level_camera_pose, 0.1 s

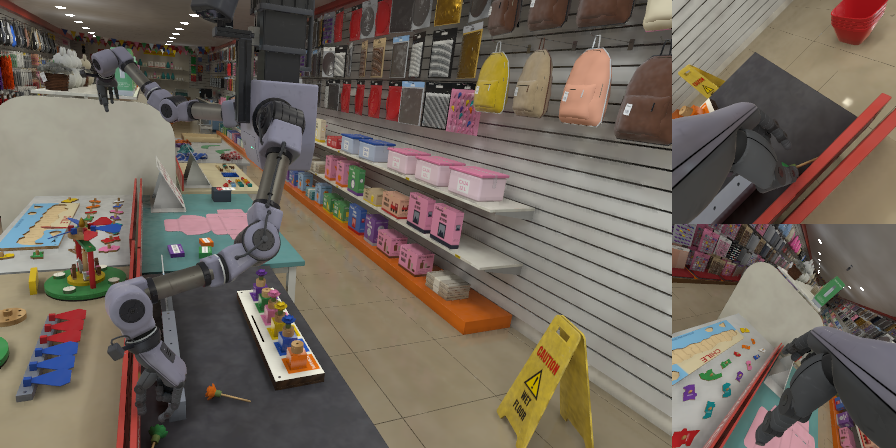R -960 136 1935, -1 98 21, -50 -19 85, 96, tips 15 -12 123, 26 105 124, 5 106 125, -16 106 122, -40 102 103. L -312 636 742, -28 95 -11, -94 -30 -16, 13, tips 15 -27 124, 22 -66 125, 5 -44 74, -11 -40 66, -27 -38 60. Base. Camera 745, 2 28 96, 100 -8 0
R260534734499598521450481585096t500500500i500500500m500500500r500500500l500500500 L422659436472595489406470484013t500500500i500500500m500500500r500500500l500500500 B500500500

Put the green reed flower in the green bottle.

L420664441469594488412467466013t500500501m500501500l500500501
